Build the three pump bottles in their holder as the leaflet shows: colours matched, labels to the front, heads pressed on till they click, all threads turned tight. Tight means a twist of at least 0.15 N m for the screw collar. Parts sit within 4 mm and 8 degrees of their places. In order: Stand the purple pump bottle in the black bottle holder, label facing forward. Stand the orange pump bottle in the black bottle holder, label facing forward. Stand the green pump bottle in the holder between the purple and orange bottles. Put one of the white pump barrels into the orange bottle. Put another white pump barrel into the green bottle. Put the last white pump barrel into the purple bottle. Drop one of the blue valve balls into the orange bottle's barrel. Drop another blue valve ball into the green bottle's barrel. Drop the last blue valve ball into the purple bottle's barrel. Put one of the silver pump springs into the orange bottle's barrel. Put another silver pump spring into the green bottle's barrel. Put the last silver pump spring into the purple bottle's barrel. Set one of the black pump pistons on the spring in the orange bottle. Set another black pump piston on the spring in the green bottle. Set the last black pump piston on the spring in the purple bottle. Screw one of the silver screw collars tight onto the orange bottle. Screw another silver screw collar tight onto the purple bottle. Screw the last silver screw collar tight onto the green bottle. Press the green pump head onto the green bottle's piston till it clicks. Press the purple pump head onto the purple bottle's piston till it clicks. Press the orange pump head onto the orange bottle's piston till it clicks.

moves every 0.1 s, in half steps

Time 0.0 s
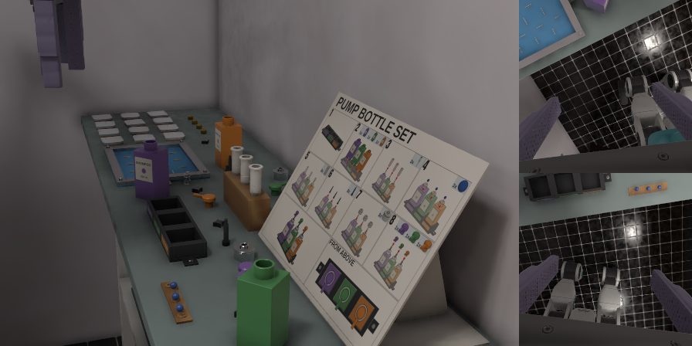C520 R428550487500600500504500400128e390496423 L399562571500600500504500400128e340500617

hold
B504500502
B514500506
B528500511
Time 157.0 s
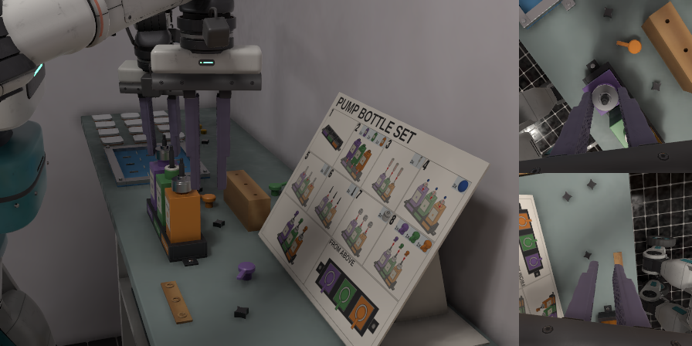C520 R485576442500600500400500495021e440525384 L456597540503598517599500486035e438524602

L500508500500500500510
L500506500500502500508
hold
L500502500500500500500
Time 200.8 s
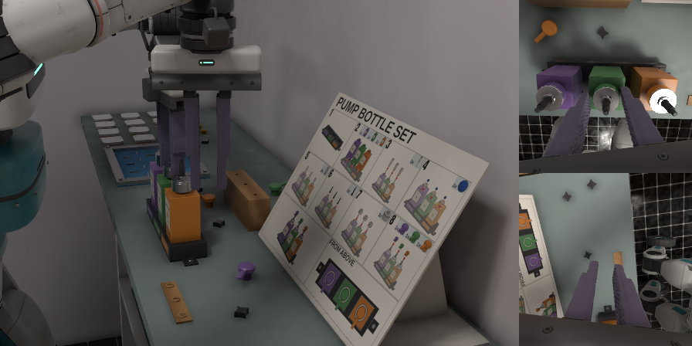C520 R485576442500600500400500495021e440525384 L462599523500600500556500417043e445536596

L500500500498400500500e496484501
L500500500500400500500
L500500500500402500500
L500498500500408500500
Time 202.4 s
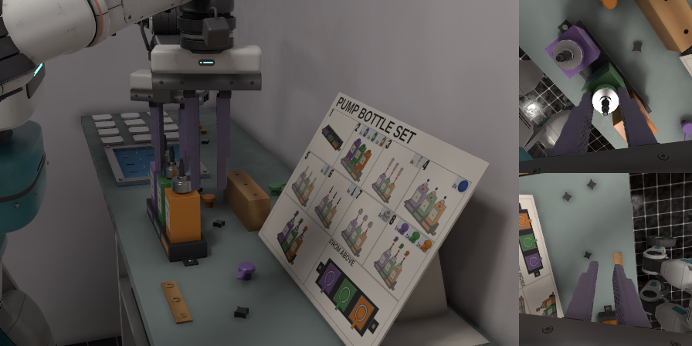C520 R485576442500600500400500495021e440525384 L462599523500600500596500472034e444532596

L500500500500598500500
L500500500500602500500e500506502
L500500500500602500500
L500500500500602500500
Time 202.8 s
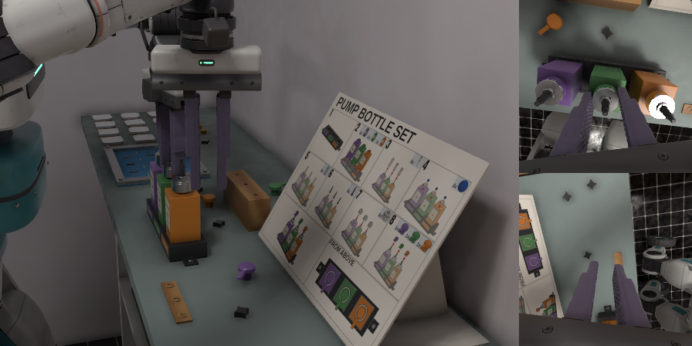C520 R485576442500600500400500495021e440525384 L462599523500600500549500413034e444535596

L500500500500604500500
L498500500500604500500
L498500498500602500500
L500500500500594502500
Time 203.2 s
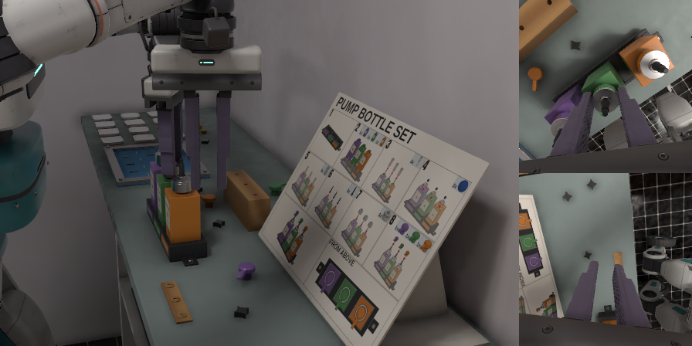C520 R485576442500600500400500495021e440525384 L462599523501600500475500403034e445538597

L500500500500560502500
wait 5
L498500500
hold
hold
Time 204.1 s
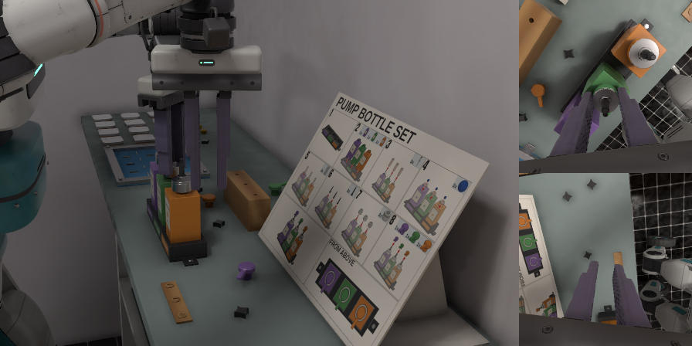C520 R485576442500600500400500495021e440525384 L462599523500600500459500409034e445539596

L498500500500514500500
L498500500500526500500
L500500500500520500500
hold
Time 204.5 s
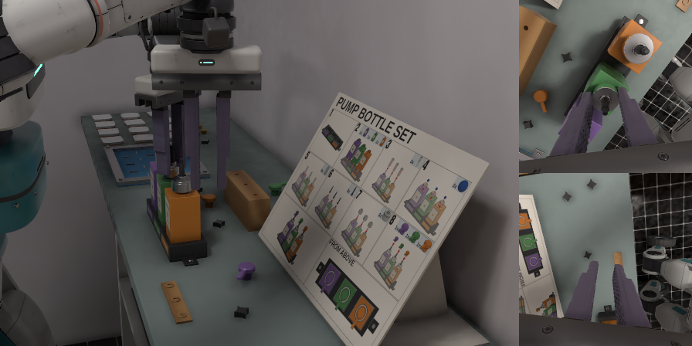C520 R485576442500600500400500495021e440525384 L462599524500600500449500414035e445539597

hold
hold
L500500500500502500510
L500500500500502500509
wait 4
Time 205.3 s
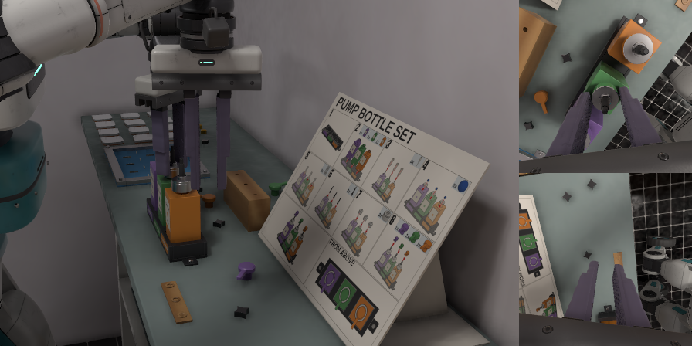C520 R485576442500600500400500495021e440525384 L462599523500600500449500414044e445539596

hold
hold
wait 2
L500472500
L500442502
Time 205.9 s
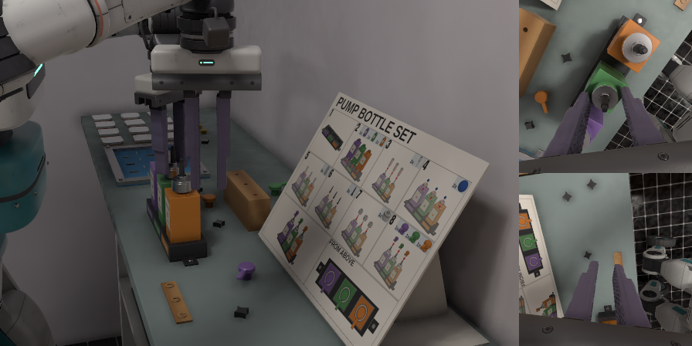C520 R485576442500600500400500495021e440525384 L462599524500600500448500415043e445538596

L508424507500496500500
L518426519500492500500e489456504
L540456543500484500500
L558492563500478500500
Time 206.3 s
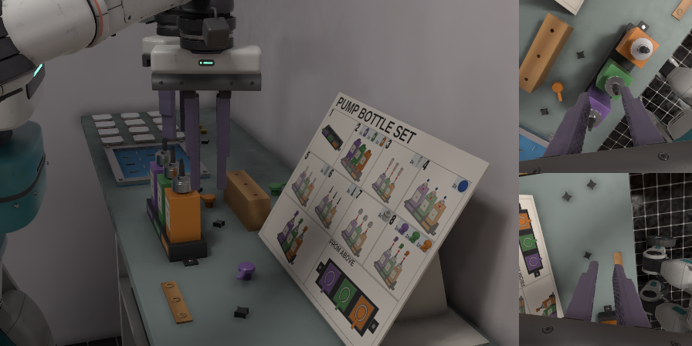C520 R485576441500600500400500495021e440525384 L466583528500600500454500411043e442530598

L566518572500476500500
L568530569500476500497
L566538568502474500500
L563540566502472500500
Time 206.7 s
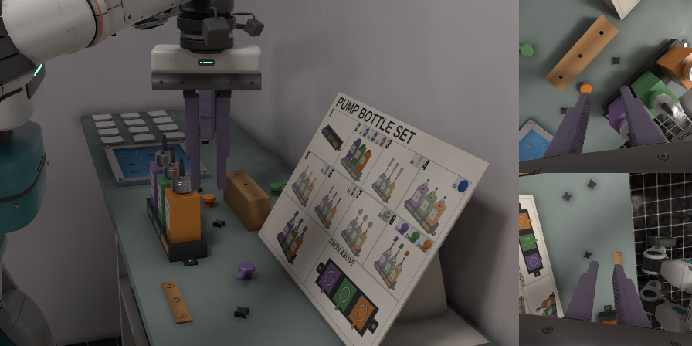C520 R485576442500600500400500495021e440525384 L479587542499600499469499405043e440535605

L561544565500472498500
L561546565500472498500
L560550563502472500500
L560552559502472498500
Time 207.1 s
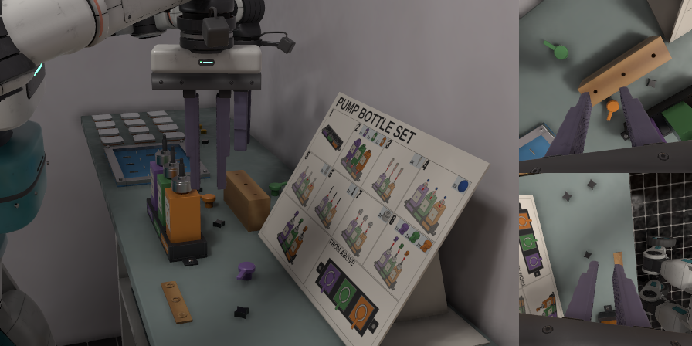C520 R485576442500600500400500495021e440525384 L494599558499600500493500400040e439541607

L557558557502474498500
L553560556502476498500
L547564549500478498500
L539564541500480498500
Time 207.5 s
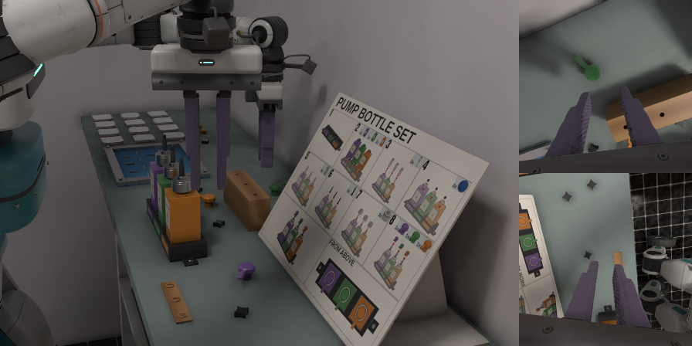C520 R485576442500600500400500495021e440525384 L506612571500600500512500401040e440547606

L526556527502486498500
L515542513502490498500
L507522503
L502506500
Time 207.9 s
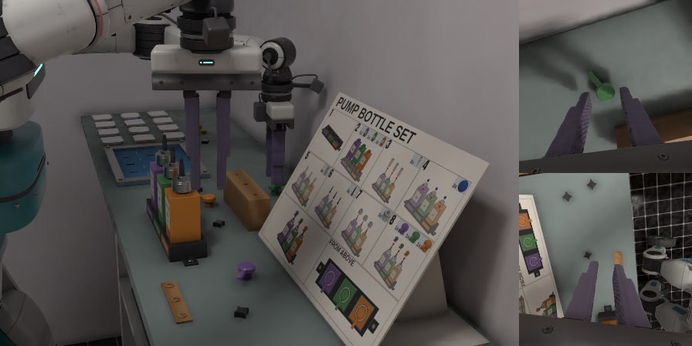C520 R485576442500600500400500495021e440525384 L510621574500600500520500402040e441551605

hold
hold
L500514500
L502526502
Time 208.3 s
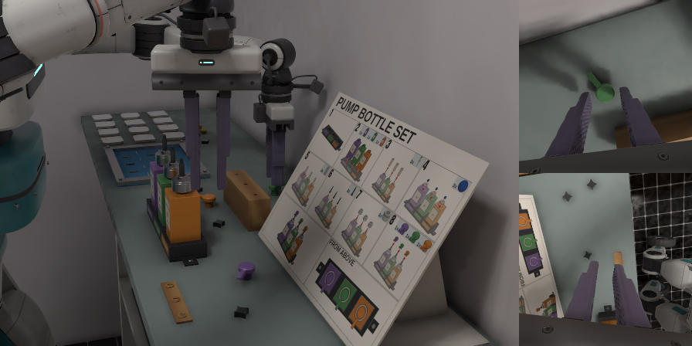C520 R485576442500600500400500495021e440525384 L510623574500600500520500402040e441552605

L502528502
L500520500
L500512500
L500504500
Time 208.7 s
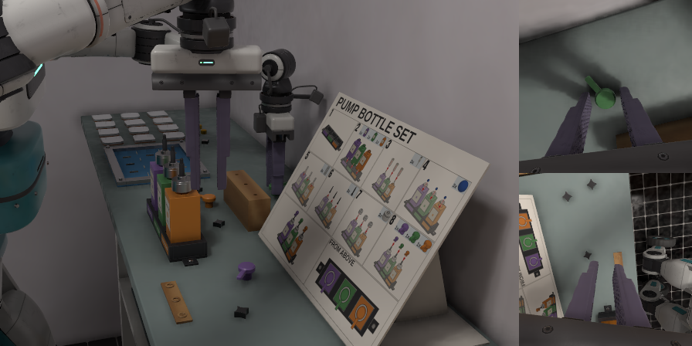C520 R485576442500600500400500495021e440525384 L510627575500600500520500402040e441554604

hold
L500500500500500500475
hold
hold
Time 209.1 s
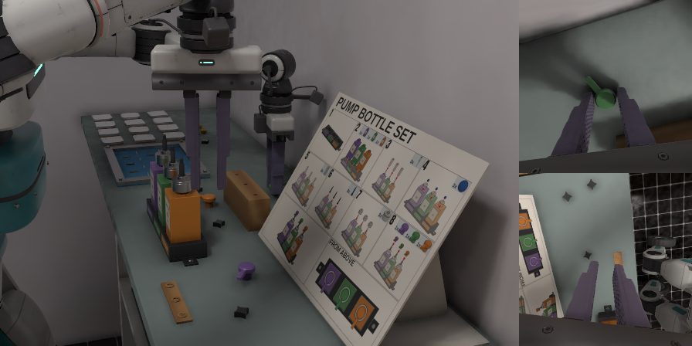C520 R485576442500600500400500495021e440525384 L510627575500600500520500402033e441554604

hold
hold
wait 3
L495472495500482500500
L489446488500464500500
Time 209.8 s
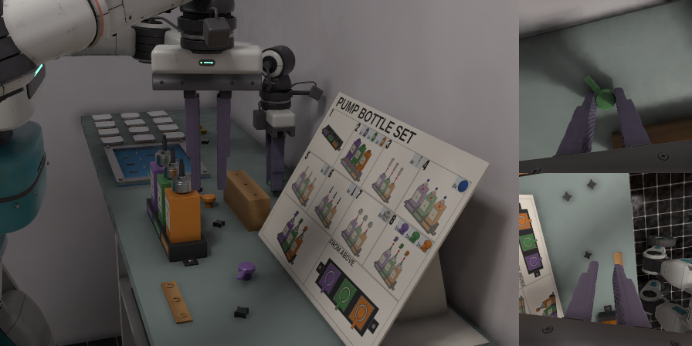C520 R485576442500600500400500495021e440525384 L510625574501600500525500403026e441553605

L479434478500450500500
L471438469498440502500
L466444464498436502500e493466508
L463450463500434502500e493470508
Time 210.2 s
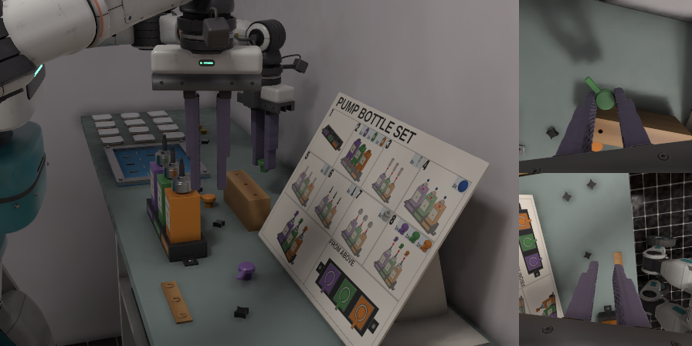C520 R485576442500600500400500495021e440525384 L503610567500600500568500427026e439546607

L463454461500434500500
L463458461498434500500
L463462461498434502500
L463464461500434502500
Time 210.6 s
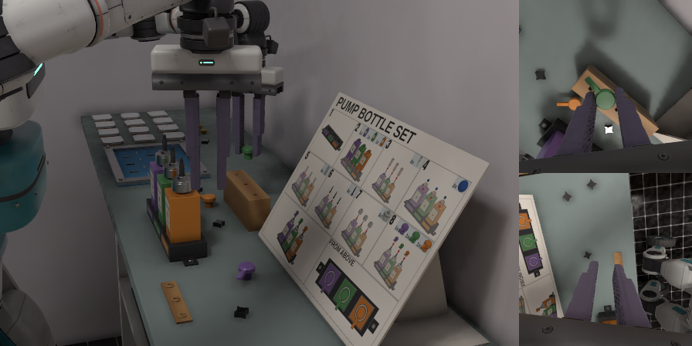C520 R485576442500600500400500495021e440525384 L496602559500600500593500463026e438542608

L463466461500434500500
L463466461500436500500
L463468461498436500500
L461468459498434500500
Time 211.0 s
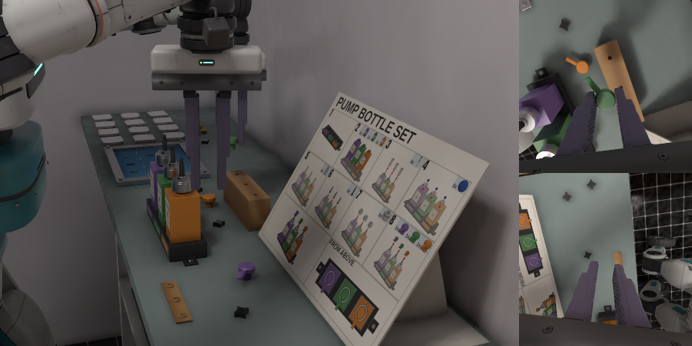C520 R485576442500600500400500495021e440525384 L486594550501600500598499517026e439538607

L461468459500434500500
L460470457500434502500e503468485
L460470457498434502500e503470485
L460470455498434500500
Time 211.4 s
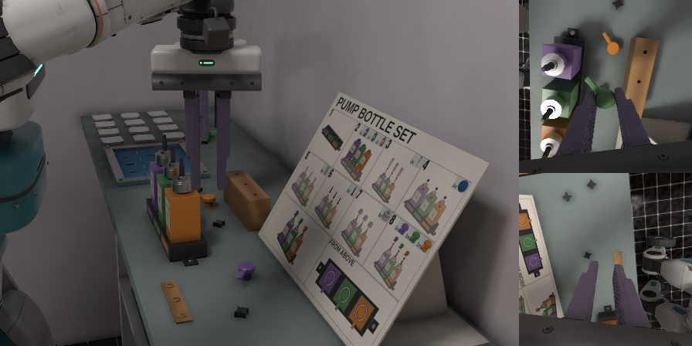C520 R485576441500600500400500495021e440525384 L477587540500600500578500563026e439532604

L457472454500434500500
L453472451500436500500
L452474449500436500500
L452478449500440500500
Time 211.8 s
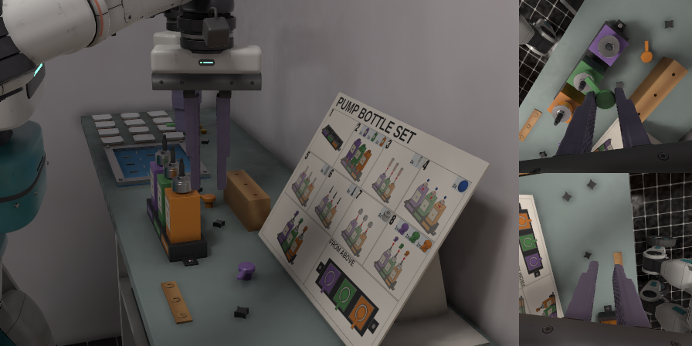C520 R485576442500600500400500495021e440525384 L469582530501600500545499589026e440525599

L458488458498452502500
L469498470498468502500
L485506485500484500500
L497508495
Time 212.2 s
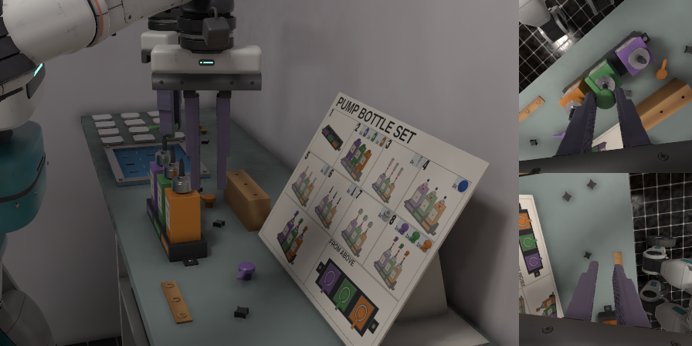C520 R485576442500600500400500495021e440525384 L462581523500600501520499598026e441522595

hold
L500502500498500500500
hold
hold
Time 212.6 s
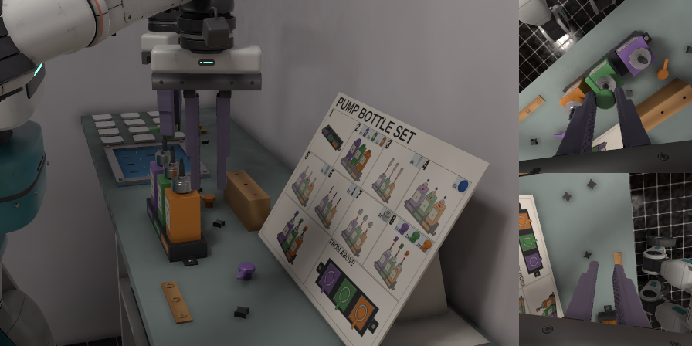C520 R485576442500600500400500495021e440525384 L462581523500600500520500598026e441523595

L502510500
L504518499
L502520500
L502516500
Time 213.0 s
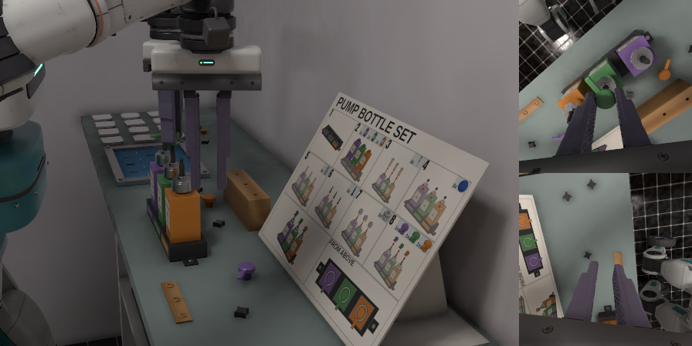C520 R485576442500600500400500495021e440525384 L462585523500600500520500598026e442524595

L502510500
L500504500
hold
hold
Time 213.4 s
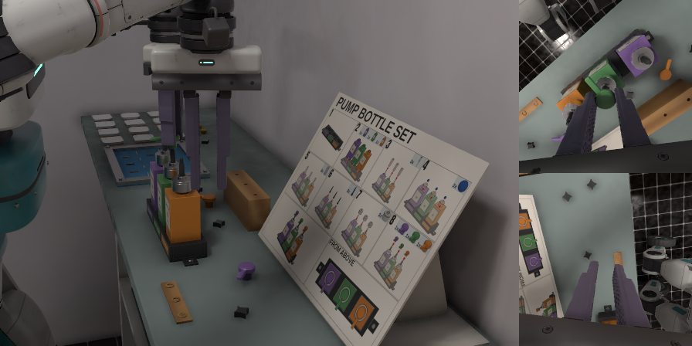C520 R485576442500600500400500495021e440525384 L462586523500600500520500598026e442525596

L500508500
L500516500
L500518500
L500520500
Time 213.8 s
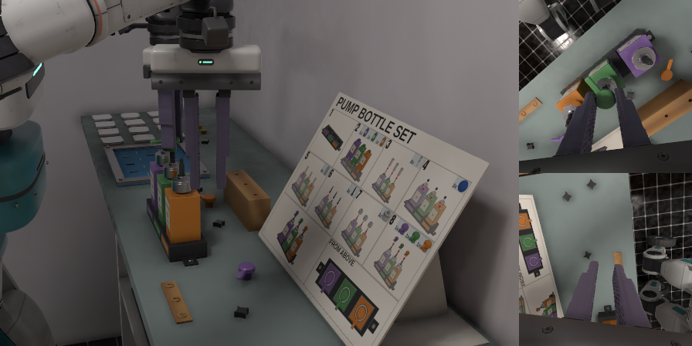C520 R485576442500600500400500495021e440525384 L462587523501600500520500598026e442526596

L500524502
L500528500
L500530500
hold
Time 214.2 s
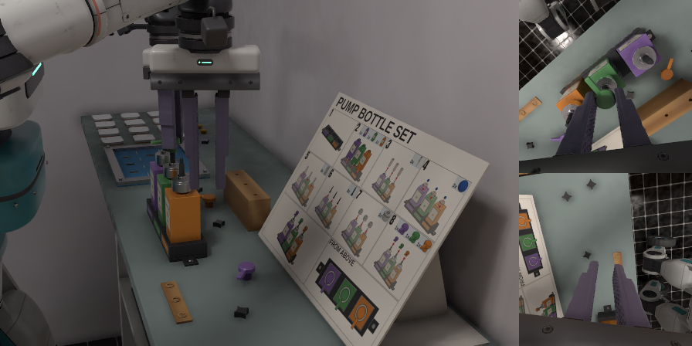C520 R484576441500600500400500495021e440525384 L463587523501600499520500598027e442526596

hold
L498514502
L498500502
L498488502
L498480500
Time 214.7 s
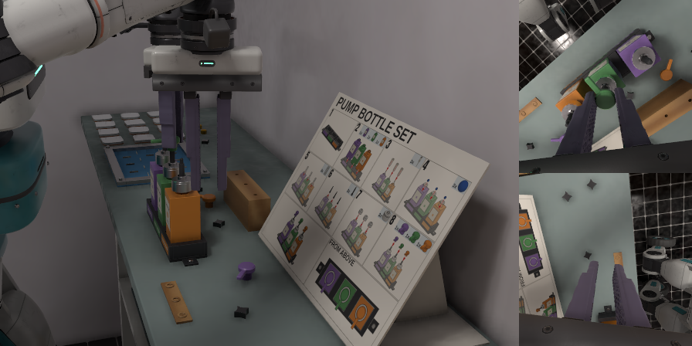C520 R485576442500600500400500495021e440525384 L462586523500600500520500598026e442525596

L498484500
hold
L502498500
hold
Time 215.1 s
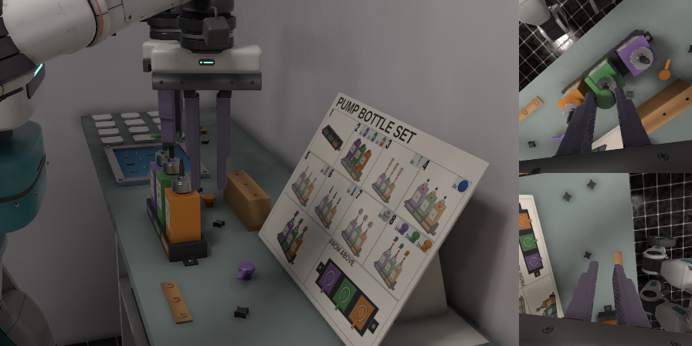C520 R485576442500600500400500495021e440525384 L462584523500600500520500598026e442524596

hold
L500506500
L500512500
L500512500
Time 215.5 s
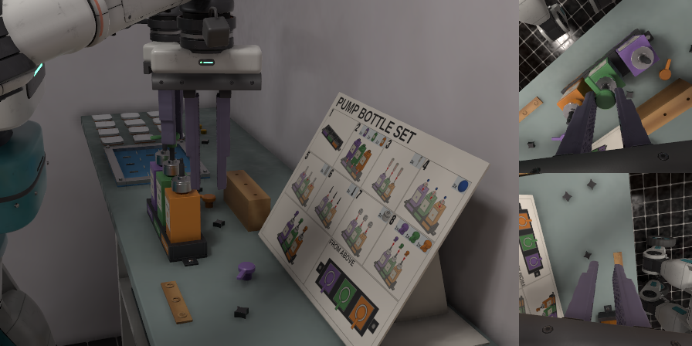C520 R485576442500600500400500495021e440525384 L462585523500600500520500598026e442525596

L500510500500500500510
hold
hold
L500502500
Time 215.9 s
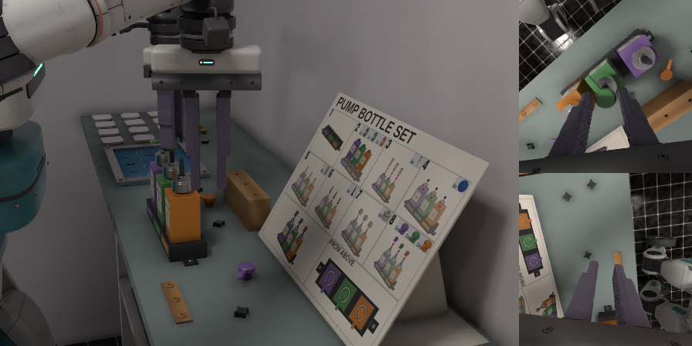C520 R485576442500600500400500495021e440525384 L462587523500600500520500598036e442526596

hold
hold
hold
R507506523500502500500 L500472508
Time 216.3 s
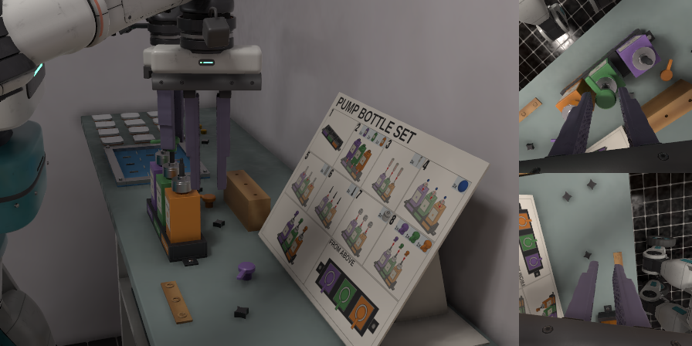C520 R485576442500600500400500495021e440525384 L462587523500600500520500598036e442526596

R514516546500504500509 L497448523
R520534563500504500500 L494450557e468476542
R522550573500504500517 L492464588
R522560575500506500500 L491476602
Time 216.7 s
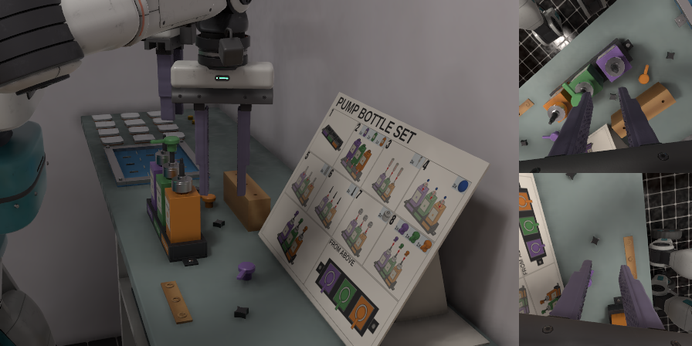C520 R489585456500600499400500498038e448523392 L461576538501600499520500598036e436522605

R521566571502506500500 L490484606
R520570565502506500503e543504548 L490486606502500502500
R522572563502506498500 L490490604
R519574559502506498500 L490492604
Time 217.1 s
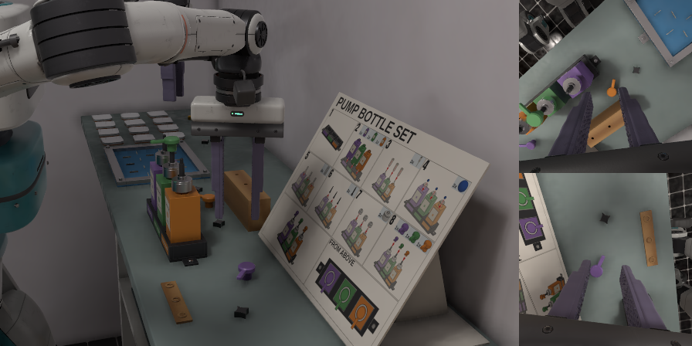C520 R494600471500600500400500503041e459524403 L458574561500600500520500598036e422525621

R516578554502506500500 L490494606e430518556
R514580546502506500500 L490496606e423506549
R511576534 L490500604e423508543
R507562521500504498500 L491502600e436518534
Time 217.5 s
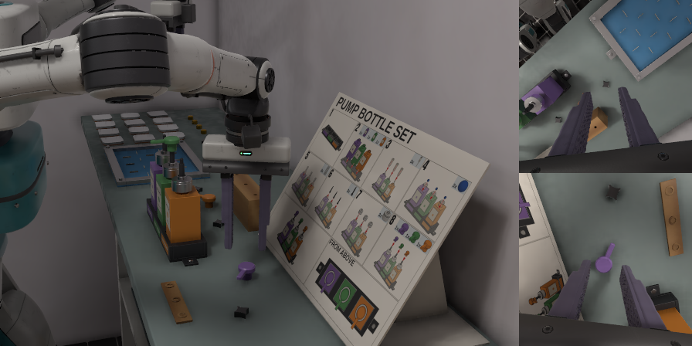C520 R496617480499600500400499507041e466530413 L456573584500600499520501598036e405528632

R504546509 L491506594e444520526
R501524504 L493512573e457520519
R500506500 L496516548
L499510525
